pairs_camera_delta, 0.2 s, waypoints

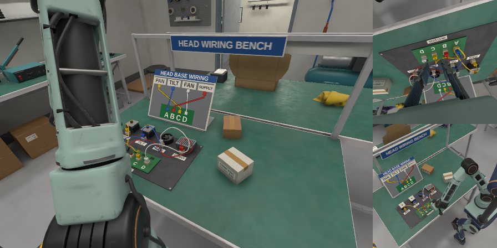R -256 100 745, 31 46 83, -87 -21 44, 37. Base. Camera 1408, -8 -82 -56

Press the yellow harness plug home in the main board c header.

position x=-10 y=-25 z=-33 rotation rx=-0.1 ry=+0.2 rz=+0.0 grip=+13 | base forward=+0 left=+0 turn_left=+0.0
